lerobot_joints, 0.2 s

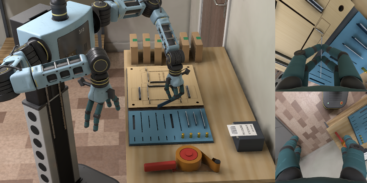R joints 118 60 -102 109 -73 98 138, 437 -254 1168, 0 0 -100, 0 100 0, 112, tips 19 -66 131, 19 66 131, -19 66 131, -19 -66 131. L joints 84 70 -116 106 -102 61 18, 409 341 871, 0 0 -100, 93 -36 0, 0, tips 19 7 130, 19 -5 130, -19 -6 131, -19 7 131. Torso joints 781. Base. Camera 1151 -1137 2056, -44 69 -57, 85 53 -2
{"right_j1.pos": 118.0, "right_j2.pos": 60.2, "right_j3.pos": -101.5, "right_j4.pos": 108.5, "right_j5.pos": -72.9, "right_j6.pos": 97.8, "right_j7.pos": 138.1, "right_grip.pos": 100, "right_thumb_x.pos": 18.6, "right_thumb_y.pos": -65.8, "right_thumb_z.pos": 131.2, "right_index_x.pos": 18.6, "right_index_y.pos": 65.7, "right_index_z.pos": 131.2, "right_middle_x.pos": -18.6, "right_middle_y.pos": 65.7, "right_middle_z.pos": 131.2, "right_ring_x.pos": -18.6, "right_ring_y.pos": -65.7, "right_ring_z.pos": 131.2, "left_j1.pos": 84.2, "left_j2.pos": 70.2, "left_j3.pos": -115.6, "left_j4.pos": 105.9, "left_j5.pos": -101.6, "left_j6.pos": 60.8, "left_j7.pos": 18.0, "left_grip.pos": 0, "left_thumb_x.pos": 18.6, "left_thumb_y.pos": 7.0, "left_thumb_z.pos": 129.5, "left_index_x.pos": 18.6, "left_index_y.pos": -5.3, "left_index_z.pos": 130.2, "left_middle_x.pos": -18.6, "left_middle_y.pos": -5.6, "left_middle_z.pos": 130.7, "left_ring_x.pos": -18.6, "left_ring_y.pos": 6.6, "left_ring_z.pos": 130.6, "t1.pos": 781.4, "forward.pos": 0.0, "left.pos": 0.0, "turn_left.pos": 0.0}

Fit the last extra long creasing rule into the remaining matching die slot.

{"right_j1.pos": 118.0, "right_j2.pos": 60.2, "right_j3.pos": -101.5, "right_j4.pos": 108.5, "right_j5.pos": -72.9, "right_j6.pos": 97.8, "right_j7.pos": 138.1, "right_grip.pos": 100, "right_thumb_x.pos": 18.6, "right_thumb_y.pos": -65.8, "right_thumb_z.pos": 131.2, "right_index_x.pos": 18.6, "right_index_y.pos": 65.7, "right_index_z.pos": 131.2, "right_middle_x.pos": -18.6, "right_middle_y.pos": 65.7, "right_middle_z.pos": 131.2, "right_ring_x.pos": -18.6, "right_ring_y.pos": -65.7, "right_ring_z.pos": 131.2, "left_j1.pos": 84.2, "left_j2.pos": 74.0, "left_j3.pos": -116.3, "left_j4.pos": 107.9, "left_j5.pos": -102.6, "left_j6.pos": 60.5, "left_j7.pos": 3.4, "left_grip.pos": 0, "left_thumb_x.pos": 18.6, "left_thumb_y.pos": -6.4, "left_thumb_z.pos": 122.1, "left_index_x.pos": 18.6, "left_index_y.pos": 18.1, "left_index_z.pos": 116.5, "left_middle_x.pos": -18.6, "left_middle_y.pos": 18.6, "left_middle_z.pos": 115.5, "left_ring_x.pos": -18.6, "left_ring_y.pos": -17.1, "left_ring_z.pos": 116.0, "t1.pos": 781.4, "forward.pos": 0.0, "left.pos": -0.1, "turn_left.pos": 0.0}
